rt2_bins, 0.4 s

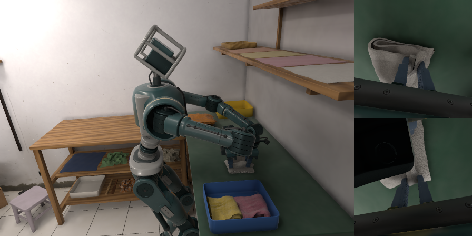R 376 -70 40, 9 13 -99, -8 -99 -14, 20. L 468 -78 39, -8 15 -99, -11 -98 -14, 19. Base. Camera 55 -1073 723, 5 93 -36, 99 -8 -7

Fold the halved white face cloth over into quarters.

0 127 120 128 119 129 127 182 128 120 128 120 129 130 182 128 128 128
